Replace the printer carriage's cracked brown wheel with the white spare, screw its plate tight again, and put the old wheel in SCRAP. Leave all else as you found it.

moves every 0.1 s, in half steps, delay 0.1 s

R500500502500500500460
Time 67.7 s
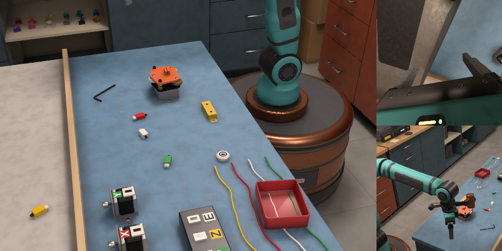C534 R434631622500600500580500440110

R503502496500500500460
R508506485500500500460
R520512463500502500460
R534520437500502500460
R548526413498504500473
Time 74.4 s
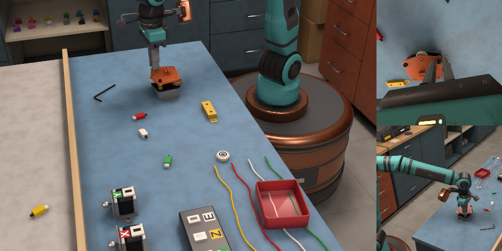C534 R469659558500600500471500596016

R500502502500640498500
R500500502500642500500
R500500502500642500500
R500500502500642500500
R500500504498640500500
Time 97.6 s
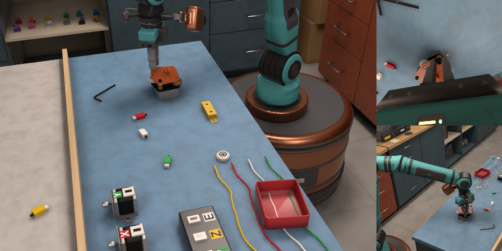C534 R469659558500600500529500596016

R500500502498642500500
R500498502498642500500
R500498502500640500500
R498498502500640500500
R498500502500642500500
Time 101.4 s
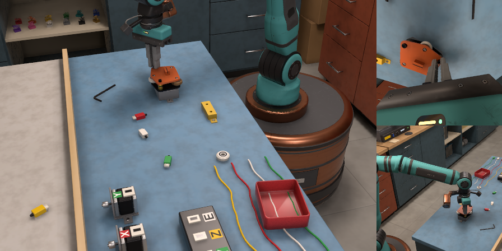C534 R469659558500600500415500553009

R498500502500364502500
R498500502500358502500
R498500502498358502500
R500500502498358502500
R500500502498358502500
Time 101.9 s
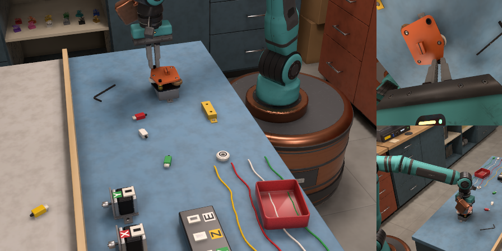C534 R469659558501600501407501463009

R500500502498358500500
R500500502498360500500
R500500504498360500500
R500500504498360500500
R500500504500358500500
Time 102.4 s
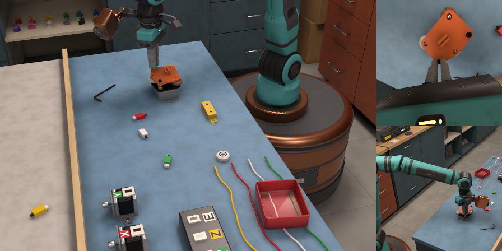C534 R469659558500600500481500402009

R500500504500358500500
R500500504500358498500
R500500504500358498500
R500500504500358498500
R500500504500358498500
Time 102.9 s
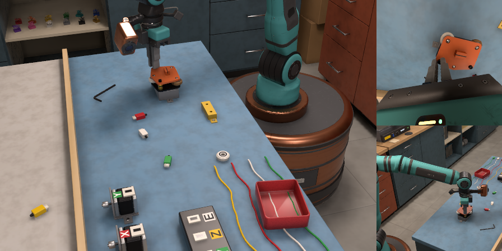C534 R469659557499600500573500432009

R500500504500360500500
R500500504500360500500
R499500504502360500500
R499500504502358500500
R499500504502358500500
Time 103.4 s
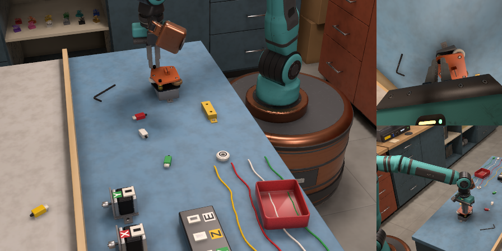C534 R469659557499600499597501525009

R499500504502358500500
R499500504502358500500
R499500504502358500500
R499500504502360500500
R499500504502360500500
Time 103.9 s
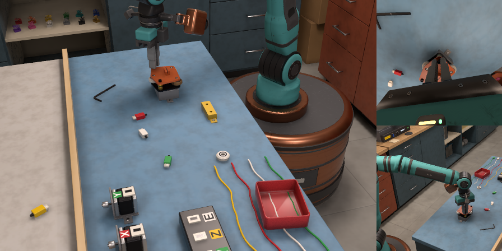C534 R469659558500600499530501595009

R499500504502360500500
R498500502500390500500
R498500502500434502500
hold
hold
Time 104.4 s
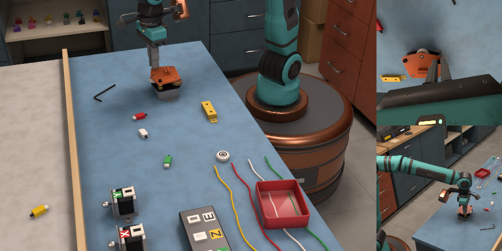C534 R469659558501600500448500585009

R498500502500498500500
hold
hold
R499486504
R500474502500504500500
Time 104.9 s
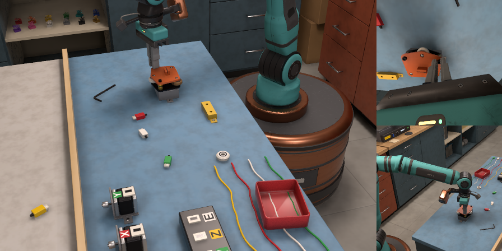C534 R469659558500600500445500583009

R502462502498514500500
R507462495498532500500
R527468472500562500500
R550476447500592500500
R571486425500612500500
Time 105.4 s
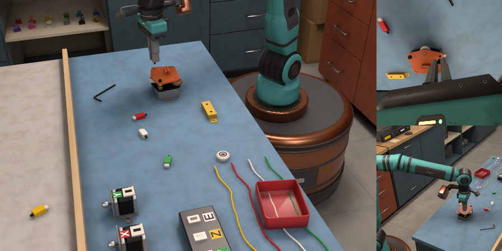C534 R470653556500600500458500591009

R582492413498620500500
R588496410498622498500
R587498408498624498500
R589500408498624498500
R589500406498624498500
